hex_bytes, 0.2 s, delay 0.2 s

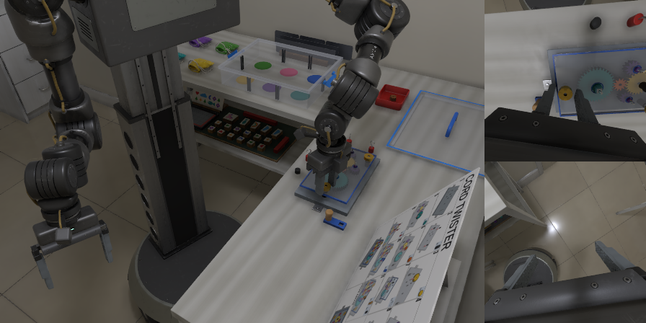R -362 694 503, 4 97 -26, -80 -13 -58, 110. L 185 738 773, 0 100 0, 77 0 64, 37. Base. Camera 789, -3 64 77, 100 4 0

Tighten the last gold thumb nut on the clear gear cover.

800800800800800800000800800800802804864FFA800800800
